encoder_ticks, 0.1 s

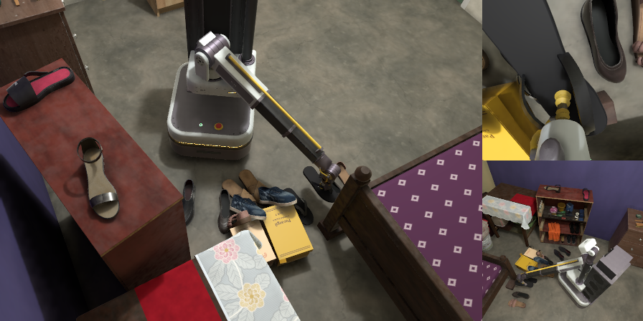R joints -56 68 188 169 2 -73 32, 476 632 152, -7 -5 -100, -39 92 -2, 0. Torso joints 155. Camera 1530 157 2079, -52 1 -85, -7 100 6
1415,2824,188,169,2065,1221,2413,0,155

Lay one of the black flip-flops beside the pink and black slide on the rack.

1415,2822,189,169,2066,1222,2413,0,183
